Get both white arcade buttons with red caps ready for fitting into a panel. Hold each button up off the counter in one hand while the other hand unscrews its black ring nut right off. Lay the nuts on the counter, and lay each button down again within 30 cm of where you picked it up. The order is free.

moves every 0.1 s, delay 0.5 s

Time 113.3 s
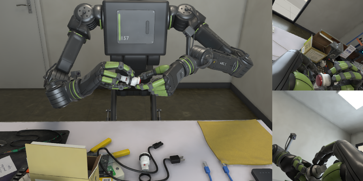C525 R498569415597523503523403495026t515527624i523567625m506569625r490541564l479539558e423599480 L507571414403521513505464593014t515473624i515432625m507455563r490457556l478458551e607577481

R500498502481495500500t499510497i499497499m500495498r500501497l500500498 L499500501519504500500
Rt499507499i500499500m500496499l500501498 L499500502
Rt499506499
Rr499501499l500501499
Rt499506499m500496499l500501499
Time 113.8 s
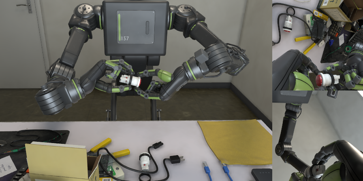C525 R498569414598522503512435575025t516527624i524566625m506568625r490540559l479539554e433584462 L508571414409492541521407529014t515473624i515432625m507455563r490457556l478458551e593570467

Rt499505499i499500500m500497499r500501500l500501500
R500498500499500500500t499504499m500498499r500500501l500500501 L499500501
Rr500500502l501499502 L499500501
hold
Rt499506498r500500502
Rt499508498i500498499m500497499r500500501 L500500501
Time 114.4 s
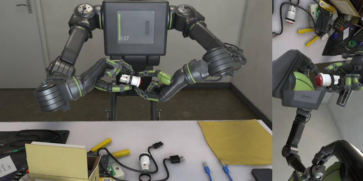C525 R498569415597522504511439578027t516525625i524567625m506569625r490542557l478541552e433583462 L508571414410490541522405524014t515473624i515432625m507455563r490457556l478458551e592570466

Rt499507498r500500499
R500499501501500500500t499503500i500499500m500499500r500500499 L500500501499500500500
R499498501502501500500t500499500i500501500m500501500 L500499501498500499500
R499498502508502500500t500497500i500503500m500503500 L500499501492498499500
R499498502516504500500t500496500i500506500m500505500 L500498502484496500500
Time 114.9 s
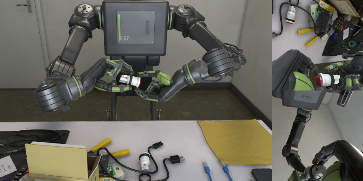C525 R498569414597523504511439579028t516525624i523567625m506568625r490542560l479540554e434582461 L507571414410490541522405525014t515473624i515432625m507455563r490457556l478458551e592570466

R500499502531507501500t500495500i500507500m500505500r500500502l500500502e495523519 L501497503469493500500
R500499502546511502500m500504500r500500503l500500503 L501495503454490499500
R499499502553513502500t500498500r500500503 L501495504446488499500
R499499502555513501500 L500495505445487499500
R500499502553513500500r500500502l500500502 L499496506447487499500
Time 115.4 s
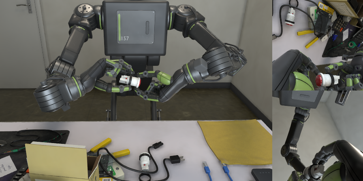C525 R498568414597522504513432573033t516522624i523569625m506570625r490542559l479540554e432585464 L507572414409494540520408533014t515473624i515432625m507455563r490457556l478458551e594571468

R500499501550512500500t500501500r500500502e467508532 L499496506450489500500
R500499501547511501500r500500502 L499497506453490500500
R501499500544511501500l500499501 L499499505456490500500
R501499501532509501500r500499501 L499501504467492501500
R499499501515504500500 L499501502485496501500
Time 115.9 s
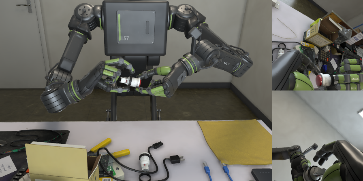C525 R498568415597523504524403489042t515518624i524575625m506575625r490542562l479540557e420600482 L508571414404524511504470595014t515473624i515432625m507455563r490457556l478458551e607580484

Rr500499501l501500501
R501500500 L501500499500499500500
hold
hold
hold
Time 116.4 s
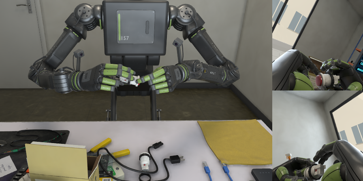C525 R498568415597522504517438423041t515519624i524575625m506575625r490541565l478539559e401591488 L507571415405521477488543590014t515473624i515432625m507455563r490457556l478458551e601597497

L500498501
L500497501
R500499501
hold
hold
Rt500505500i500496500m500495500
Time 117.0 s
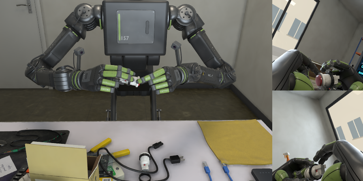C525 R498568415597522504517439422041t515519624i524575625m506575625r490540566l479539560e401591488 L507571415405521476487544589014t515473624i515432625m507455563r490457556l478458551e600597497

hold
Rt500505500i500496500m500495500
Rt499504500i500496500m500495500
Rt499504500i500496500m500495500
Rt500499500i500496500m500501500
Ri500496500m500501500
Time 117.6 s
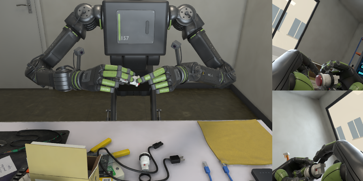C525 R498568415597522504517439423034t516522624i524572625m506572625r490540566l479539560e401591488 L507571415405521476487543589014t515473624i515432625m507455563r490457556l478458551e600597497

Rt500505499i500499500m500497499l500500499
Rt500507498m500496499r500500498l500500498
Rt500506499r500500497l500500497
Ri500498499r500500497
Rr500500497l500501498
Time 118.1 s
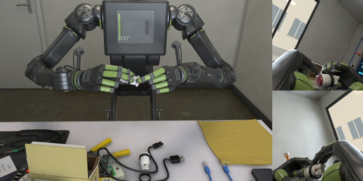C525 R498568415597522504517439423030t515523625i524568625m506570625r490540566l479539560e401591488 L507571415405521476487543589014t515473624i515432625m507455563r490457556l478458551e600597497

Rr500501498l500501498
hold
hold
R499498501499500500500 L500499501501500501500
R498498501496500500500 L501499501503501501500
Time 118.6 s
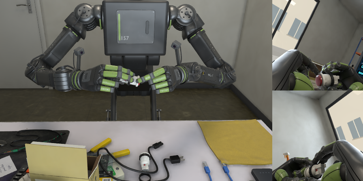C525 R498568415597522504517439423028t515525624i524568625m506568625r490540562l479540557e401591488 L507571415405521476487543589014t515473624i515432625m507455563r490457556l478458551e600597497

R498499501487497500500 L501499500513503501500
R498500501476494500500 L501499499525506500500
R499500500466492499500e542524495 L502499497534508500500
R499500500461491498500 L502499496539509500500
R499499501459491499500t500506499i499498500m500496499r500500499 L503500497542509500500
R499499501458491499500l500500499 L502500497542509500500
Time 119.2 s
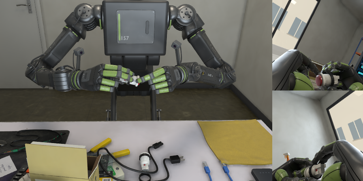C525 R498568415597523503518435426028t515525624i524568625m506568625r490541561l478540555e404594488 L507571415405521479488539591014t515473624i515432625m507455563r490457556l478458551e602595496

R498499501458490499500r500501498 L501500497542510500500
R498498501458490499500 L501501498542510500500
R499498501458490499500 L501500499542510500500
R499499501459490500500 L501501499541510500500
R499499501463491500500 L501501499537509500500
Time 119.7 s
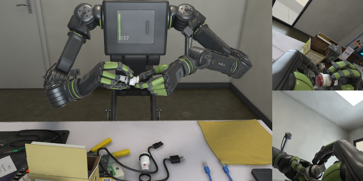C525 R498568415597523503523404487028t515525624i524568625m507568625r490541561l478540555e424599480 L507571414403522509503472596014t515473624i515432625m507455563r490457556l478458551e607576481

R499498501469492500500e512477480 L500501500531507500500
R499498502482495500500 L500500501518504500500
L501499502506502500500
R500498502499500501500
hold
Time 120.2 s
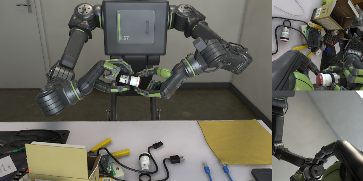C525 R497569414598522503515423562028t515525624i523568625m507568625r490542559l478540554e432586464 L507571414407500537518413546014t515473624i515432625m507455563r490457556l478458551e596569468

Rt500505499m500497499l500500499 L500499500
R499499500501500500500t500502500i500499500m500499500l500500499 L500499500499500500500
R500499501503501500500t500499500i500501500m500501500l500500501 L500499501497499500500
R500499502510503500500t500497500i500503500m500503500l500500501 L501498502490497500500
R500499502519504501500t500495500i500506500m500505500 L501498502481496499500
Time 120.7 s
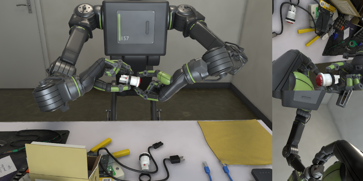C525 R497568414597522504511439579028t515525624i523568625m507568625r490542559l478540554e434583462 L507571414410491542521405524014t515473624i515432625m507455563r490457556l478458551e593568466

R500499502534508501500t500494500i500506500m500506500r500499503l500500502 L500497503466493499500
R499499502547512501500t500496500r500498503l501499503 L500496503452489499500
R499499502554513501500t500499500r500498504l501499504 L501496505446487499500
R500498502555513501500r500499503 L500496506445487500500
R500499502552512501500e473518537 L499496506448489500500
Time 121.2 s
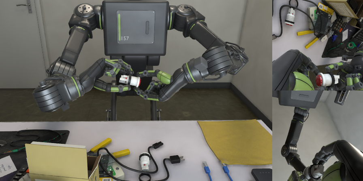C525 R497569414597522503513431571033t515522625i523570625m507571626r490542559l478540554e433586464 L508571414408495540520408535014t515473624i515432625m507455563r490457556l478458551e596569468

R500499501548512500500r500500502l500500501 L499496506452490500500
R501499500545512500500 L499498506454490500500
R501498501543510501500 L498499505457490500500
R500498501531507500500 L499500504469492500500
R499499501513504500500 L500501502486496501500
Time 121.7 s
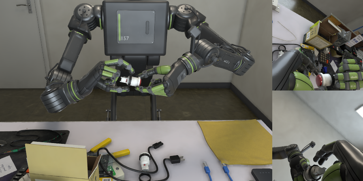C525 R498568415597524504524404486042t515518625i523575625m507576626r490540564l479539559e420600483 L508571414403524509503473596014t515473624i515432625m507455563r490457556l478458551e608578484

L500501500497499501500
hold
Rt500502500i500499500m500498500
R500499501500500500500t500506500i500495500m500494500
R501499501
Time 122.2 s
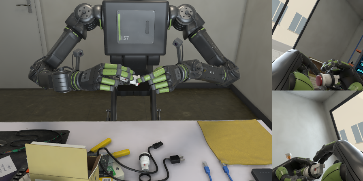C525 R498568415597522504517439423042t515518625i523575625m507576626r491540565l479539559e402592488 L507571415405521477488543589014t515473624i515432625m507455563r490457556l478458551e601597497

Rt500505500i500495500m500494500
Rt500505500i500495500m500494500
Rt500500499i500495500m500494500
Rt500503499i500499500m500498499
Rt501508498i500498499m500498498r500501499l500500499
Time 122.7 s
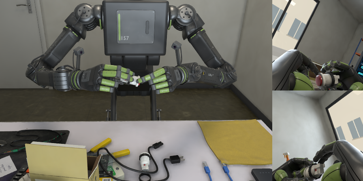C525 R498568415597522504517439422034t515522625i523572625m507572626r491540565l479539559e402592488 L507571415405520476487544589014t515473624i515432625m507455563r490457556l478458551e601597497

Rr500500497l501500497
Rm499497499
Rr500500497l501500497
Rt500506499r500500497
Ri499497499m500497499r499501498l500501498
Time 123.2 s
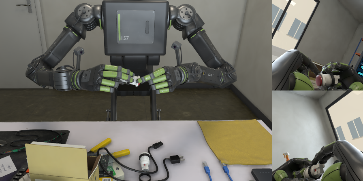C525 R498568415597522504517439422029t515523624i524568626m507567626r491540565l479539559e402592488 L507571415405520476487543589014t515473624i515432625m507455563r490457556l478458551e601597497

hold
R499498501
R498498501498500500500r500501499l500501499 L500498501501501500500
R497498501490498500500 L500498500509502501500
R498499501480495499500 L501499499521505501500
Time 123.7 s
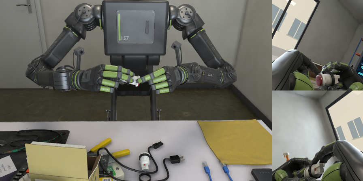C525 R498568415597522504517439422028t515525624i524568625m506567625r491540561l479539555e402592488 L507571415405520476487543589014t515473624i515432625m507455563r490457556l478458551e601597497

R499500501470493499500 L502499498531507500500
R499500501463492499500 L503500497538508500500
R499500501459491499500 L503501496541509500500
R498499501458490499500e533496474 L503500496542510500500
R498498501458490499500 L502500497542510500500
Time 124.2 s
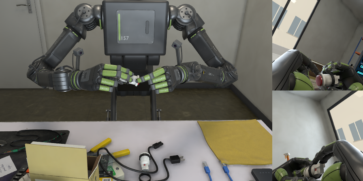C525 R498568415597523504519431430028t515525624i523568625m506567625r490541559l478541554e407596489 L507571415404521481489534593014t515473624i515432625m507455563r490457556l478458551e604592494

R499499501458490499500 L501500497542510500500
R499499501458490499500 L501501498542510500500
R499499502458490500500 L501501499542510500500
R499499502461491500500 L500501499539509500500
R499498501466491500500 L500501500535508500500
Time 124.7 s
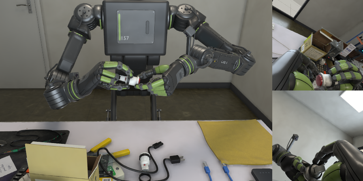C525 R497568414597522503522403497028t515525624i523568625m506568625r490541559l478541554e426598478 L507571414403520514506463593014t515473624i515432625m507455563r490457556l478458551e608572479

R499498501477494500500 L500500501524506500500
R499499501490497500500 L501499501510503500500
R499499502
hold
hold
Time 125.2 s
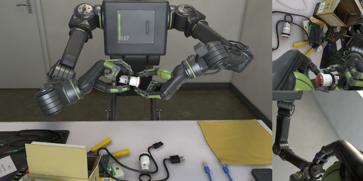C525 R497569414598522503514428568028t515525624i523568625m506568625r490541559l478541554e433584463 L507571414408497539520410540014t515473624i515432625m507455563r490457556l478458551e596567467

Rt500503500i500499500m500498500
R500499501502501500500t500499500i500501500m500501500 L500499500498499500500
R500499501507502501500t500498500i500502500m500502500 L500499501493498500500
R500499502514504501500t500496500i500504500m500504500 L501498502486497500500
R500499502528507501500t500495500i500505500m500507500r500500502l500500501 L501497502472494499500
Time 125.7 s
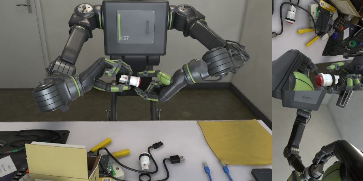C525 R497568414597522504510440579028t515525624i523568625m506568625r490541559l478541554e434582461 L507571414410490541521405524014t516473624i515432625m507455563r490457556l478458551e594567466

R500499502544510501500r500498503 L500496503456490499500
R499499502551512501500r500498503l500499502 L500496505448488499500
R499499502552513501500i500501500r500499503l501498503 L500496505448488499500e527511529
R500498502550512501500l501498503 L500496505451489500500
R501499501546511500500r500500502l501499503 L498497506454490500500e505530527
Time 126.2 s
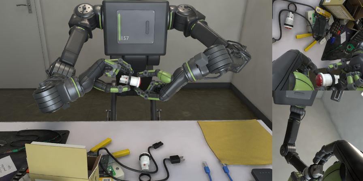C525 R497568414597523503516423561037t515520625i523573625m506572626r490541560l478541554e432587465 L508571414407501537518414547014t515473624i515432625m507455563r490457556l478458551e599568469

R501499501543511500500l500500502 L498497506456490500500e491546530
R501499501543510501500r500501501 L499498505458490501500e481552532
R501498501541510501500r500501501l500500501 L500500504460490500500e475550532
R500498501527507500500 L499501503473493500500e480534522
R499499501510503500500 L499501501489497501500
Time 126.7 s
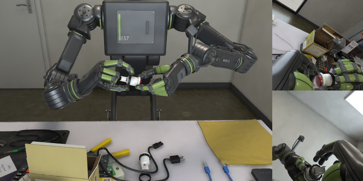C525 R498568415597523504523407471042t515518624i523575625m506576626r490539564l479539558e418600484 L508571414403525503500488599014t515473624i515432625m507455563r490457556l478458551e610577485

hold
L501500500
hold
Lt501476492i504524492
hold
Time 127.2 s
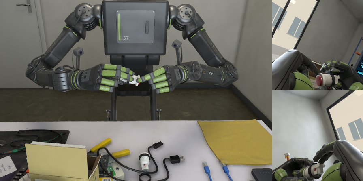C525 R498568415597522504517439422042t515518625i523575625m506576626r490540566l479539560e401591488 L507571415405520476487544589014t515473624i515432625m507455563r490457556l478458551e601596497

R500499502
hold
hold
Rt500504500i500497500m500496500
Rt500505500i500496500m500494500
R501499501t500505500i500496500m500494500
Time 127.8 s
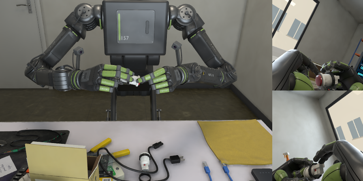C525 R498568415597522504517439422042t515518625i523575625m506576626r490540566l479539560e401591488 L507571415405520476487544589014t514473624i515432625m507455563r490457556l478458551e601597497

Rt500505500i500496501m500494500
Rt500505500i500496501m500494500
Rt500505500i500495500m500499500
Rt500500499i500492499m500500499
Rt501505499i500496499m500496498
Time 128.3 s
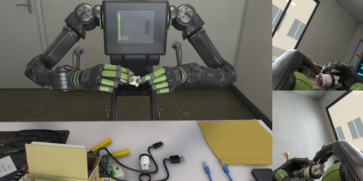C525 R498568415597523504517439422033t515523625i523571625m506570626r490540566l479539560e401591488 L507571415405520476487544589014t514473624i515432625m507455563r490457556l478458551e601597497

Rt501506499m500495499r500500498l500501498
Rt501507499r500500497l500500497
Rr500500497 Lt504476492
Rr500500497l500500498
hold
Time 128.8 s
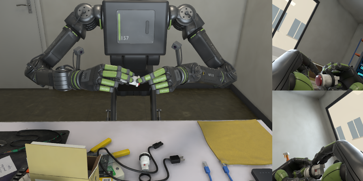C525 R498568415597522504517439422028t515524624i524567626m506568625r490540566l479539560e401591488 L507571415405520476487544589014t514473624i515432625m507455563r490457556l478458551e601597497

hold
R499498501499500500500 L500499501501500500500
R498498501498500500500 L500499501503500500500
R498499501489498500500 L500498500511502500500
R498499501477495499500 L501498499522505500500
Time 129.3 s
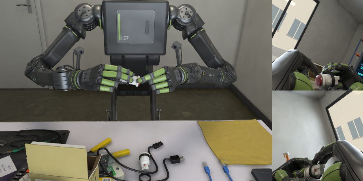C525 R498568415597522504517439422027t515525625i524567626m506567626r490540561l478539556e401591488 L507571415405520476487544589014t514473624i515432625m507455563r490457556l478458551e601597497

R499500501468492499500 L501499497532507501500
R500500501462491499500r500501499l501501499 L501500497539508501500e516458472
R500500501459490499500 L501500497542509500500
R499499502458490499500t501507498i499496499m500496498l500501499 L501500497542510500500
R499499502458490499500r499501499l500500499 L501500497542510500500
